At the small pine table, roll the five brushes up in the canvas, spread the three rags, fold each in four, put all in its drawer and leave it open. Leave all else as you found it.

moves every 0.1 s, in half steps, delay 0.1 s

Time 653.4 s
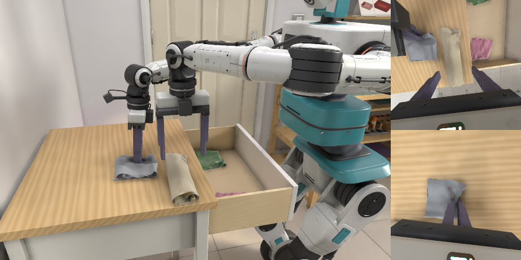C524 R453613444493599493489506599009e516540496 L490593418500600500598500522099e547523370

R501470498500500504500
R503466495
R502466497501502503500
R503464495498500503500
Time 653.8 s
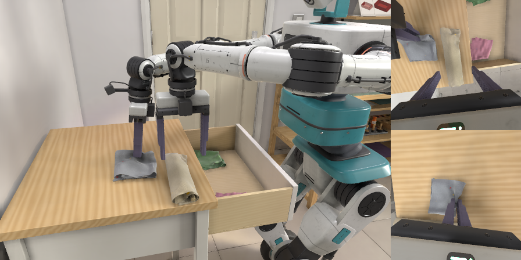C524 R454606444490599493489506599009e514538501 L490593418500600500598500522099e547523370

R504464498496500502500
R504462498493500500500
R503460495491498499500
R503460495493498500500
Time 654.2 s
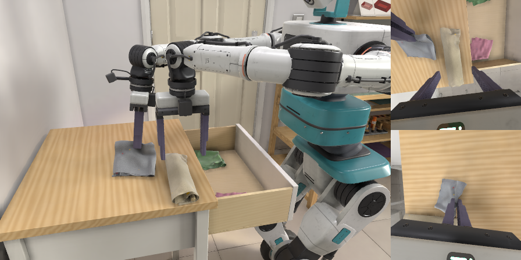C524 R454599443488599490489509599009e512534506 L490593418500600500598500522099e547523370

R505458496493500500500
R507458497493500500500
R504460500
R508458507498498499500
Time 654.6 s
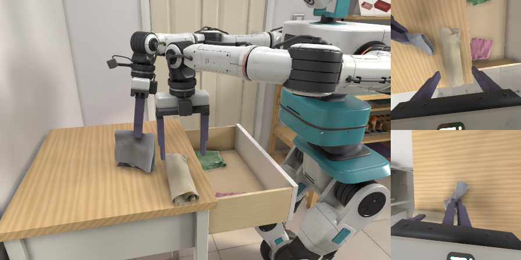C524 R455589442488598484489515598009e511531511 L490593418500600500598500522099e547523370

R511456516
R513454529499498497500
R516456535500496496500
R520466536502496497500
